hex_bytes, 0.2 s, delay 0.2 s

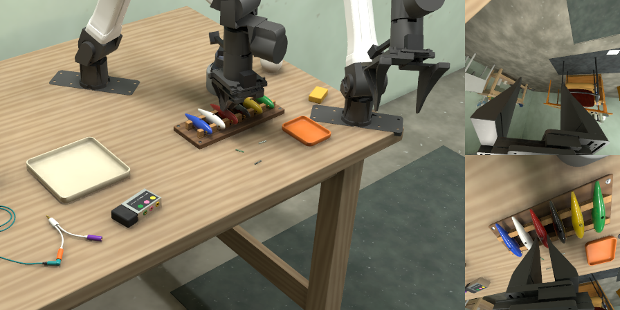R 16 834 1391, 2 100 -3, 87 0 49, 17. L 327 721 1218, -1 78 -62, 100 6 6, 75. Camera 886, 2 57 82, 100 -3 0

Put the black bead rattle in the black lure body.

80C7F97D780D818800C6D800800800800800800000
